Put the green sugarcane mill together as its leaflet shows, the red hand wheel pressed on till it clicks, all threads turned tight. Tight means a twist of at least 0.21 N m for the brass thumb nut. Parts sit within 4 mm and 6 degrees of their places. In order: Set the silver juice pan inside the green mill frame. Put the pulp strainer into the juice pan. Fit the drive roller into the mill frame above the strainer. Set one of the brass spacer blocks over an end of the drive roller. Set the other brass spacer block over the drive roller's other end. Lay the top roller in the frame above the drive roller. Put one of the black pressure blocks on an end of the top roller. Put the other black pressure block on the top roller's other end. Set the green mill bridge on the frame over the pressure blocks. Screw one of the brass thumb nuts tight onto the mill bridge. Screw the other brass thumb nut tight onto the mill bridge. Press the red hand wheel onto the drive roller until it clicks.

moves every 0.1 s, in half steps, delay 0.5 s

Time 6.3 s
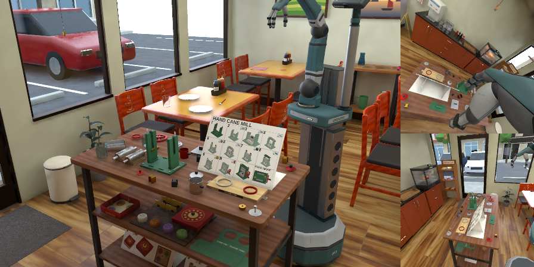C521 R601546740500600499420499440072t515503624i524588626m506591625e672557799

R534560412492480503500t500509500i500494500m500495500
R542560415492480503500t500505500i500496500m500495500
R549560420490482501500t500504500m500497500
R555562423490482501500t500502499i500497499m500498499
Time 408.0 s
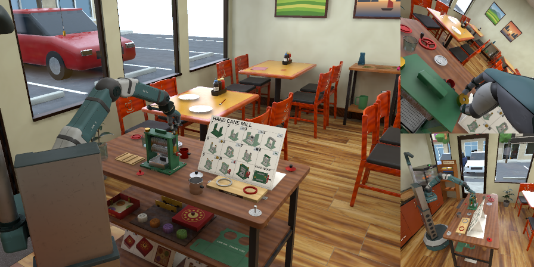C521 R466669693500600500550500587010t508530624i518565625m506544570e413589593

R500500500t484505500i514495500
Rt485508500i513492500
Rt493509500i506491499
Rt504513500i498488498
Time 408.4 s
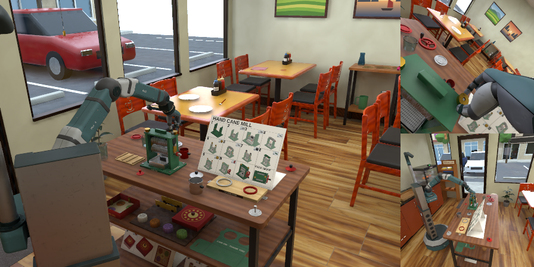C521 R466669693500600500550500587018t516524624i516570625m506544570e413589593

Rt512516498i493485495
Rt514511499i492487496
Rt514510499
Rt514509498
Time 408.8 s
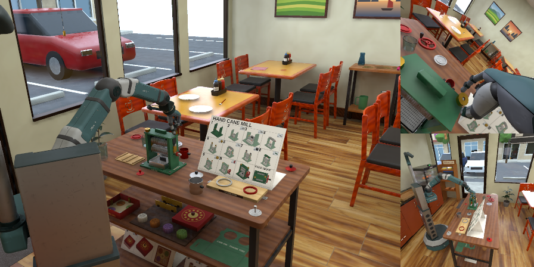C521 R466669693500600500550500587011t499529624i531565625m506544570e413589593

Rt515510498i493487495
Rt516511497i492487495
Rt517512496i492487494
Rt518513496i493486494
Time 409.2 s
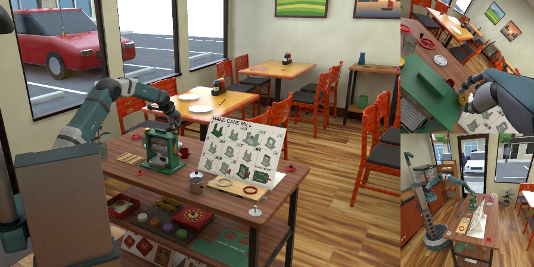C521 R466669693500600500550500587003t501535624i529561625m506544570e413589593

Rt517513496
Rt517513496i496485495
Rt513495501i496502500
Rt513493501i497504500
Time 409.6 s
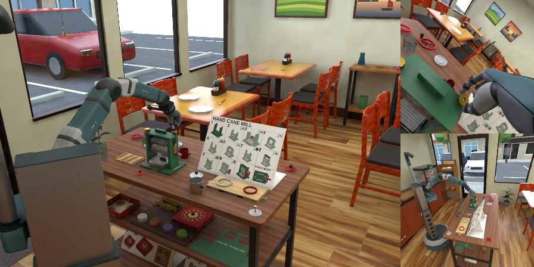C521 R466669693500600500550500587006t502533623i524563625m506544570e413589593

Rt512492501i499506500
Rt502496500i501503500
Rt493499500i508501500
Rt486503500i513497500
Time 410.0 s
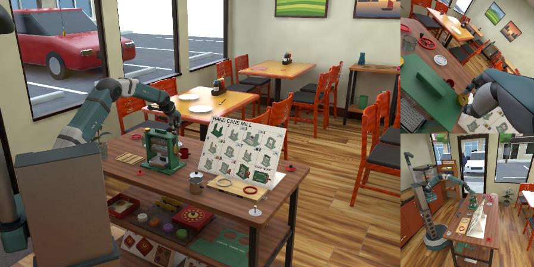C521 R466670693500600500550500587008t503532623i517565625m506544570e413589593

Rt484507500i515493500
Rt490508500i510492499
Rt500511500i502489499
Rt509515499i494486497
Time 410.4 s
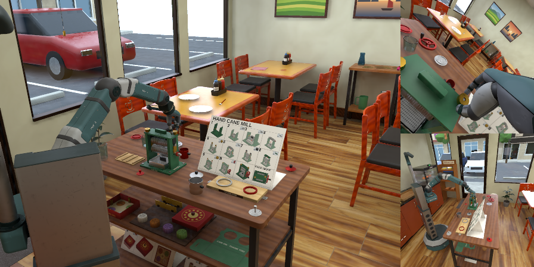C521 R466669693500600500550500587019t515524624i516571625m506544570e413589593

Rt512516498i491484495
Rt513510499i492488496
hold
Rt515510498i494488495
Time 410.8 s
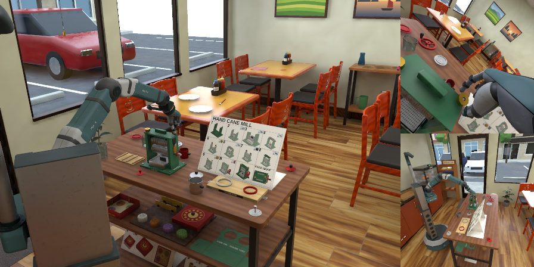C521 R466669693500600500550500587009t499530624i532564625m506544570e413589593

Rt515510497i493488495
Rt516511497
Rt517511496i493488494
Rt518513496
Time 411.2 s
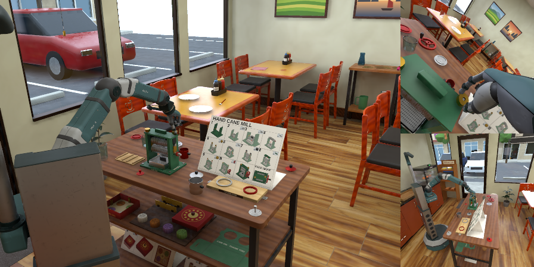C521 R466669693500600500550500587003t501535624i528561625m506544570e413589593

Ri495487495
Rt519514497
Rt514511498i496489497
Rt513501500i497499499
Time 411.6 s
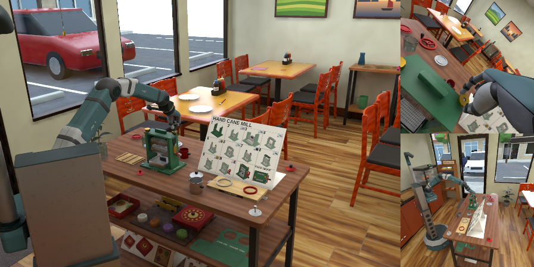C521 R465669693500600500549500587005t500533623i525562625m506544570e413589593

Rt512493502i497507500
Rt513493502i498507500
Ri498505500
Rt503497500i498502500
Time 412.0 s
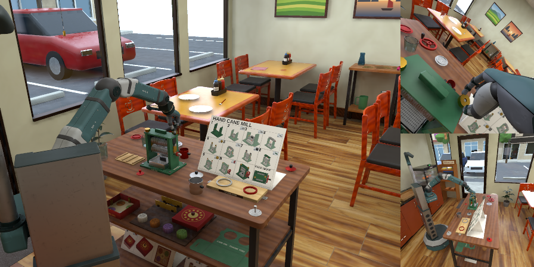C521 R465669693500600500549500587007t500532622i521563625m506544570e413589593

Rt503499500i498501500
Rt499500500i501500500
Rt500500501i500500501m500500502
Rt500499500i499500500m500499504
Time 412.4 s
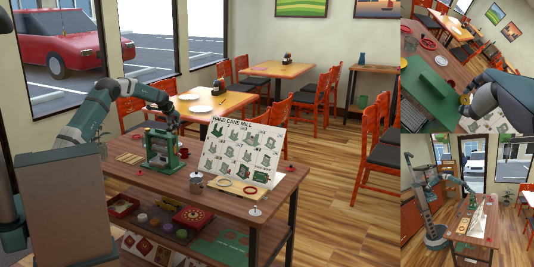C521 R466669693500600500550500587017t512525624i518570625m506544570e413589593

Ri498500500m500499504
R500496500
R500484500t501500500
R500472500
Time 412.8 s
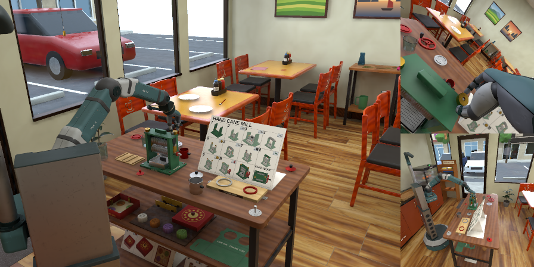C521 R466669693500600500550500587019t514523624i517571625m506544570e413589593

R498466500
R498470500
R500482500
R500492500
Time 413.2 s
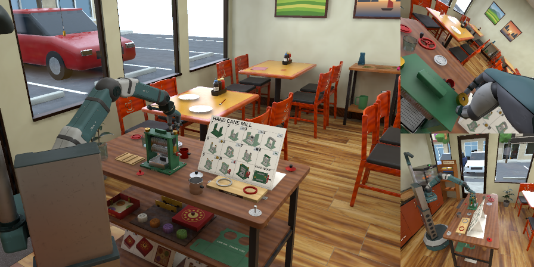C521 R466669693500600500550500587020t514523624i515571625m506543574e413588593

hold
R500498500
hold
hold
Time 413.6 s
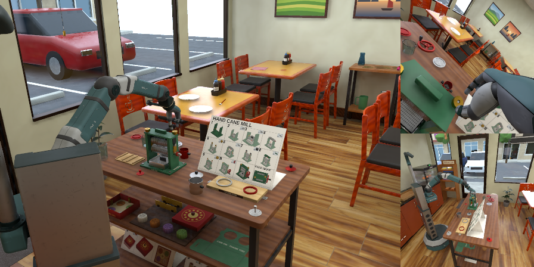C521 R466662693500600500550500587019t515523624i515571625m506543574e412587591

hold
Rt500495501i501507501m500501504
Rt500484502i502517502m499508527
Rt500473501i506527501m498533547
Rt500471498i506524499m498552544
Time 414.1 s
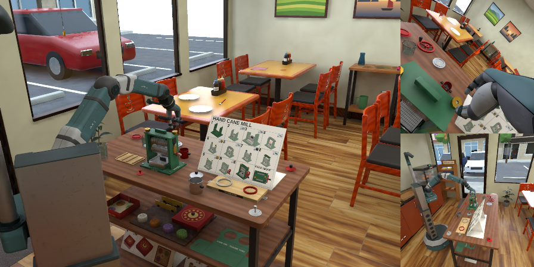C521 R466662693500600500550500587019t515523624i515571625m506543574e412587591

Rm501551525
Rt500489497i504508497m501533506
Rm502517500
hold
hold
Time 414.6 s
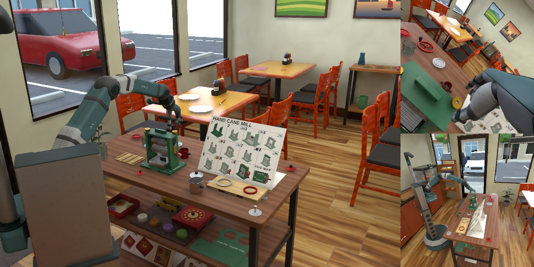C521 R466662693500600500550500587070t515498626i520598627m505570620e412587591

hold
hold
hold
R489486507500502502500t500517502i500491500m500489500
